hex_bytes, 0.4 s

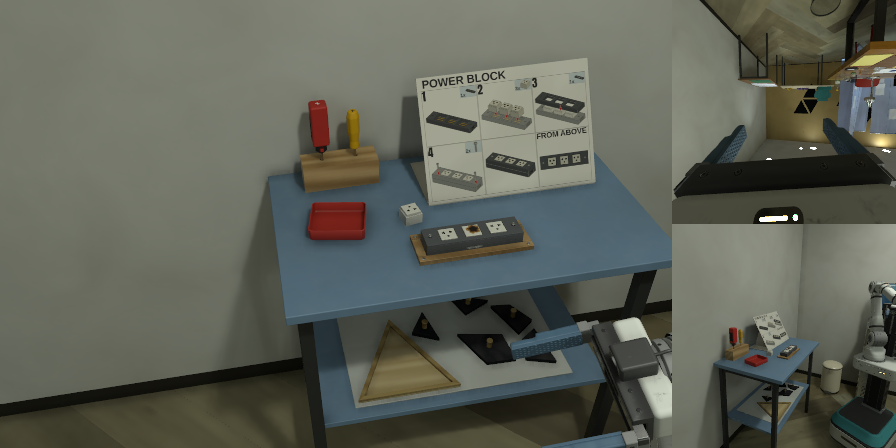R 174 565 412, -97 25 -3, 5 9 -99, 110. Base. Camera 958, -4 62 78, 100 6 0

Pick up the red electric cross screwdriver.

7FD8007FA8008008000009D37EA7C8
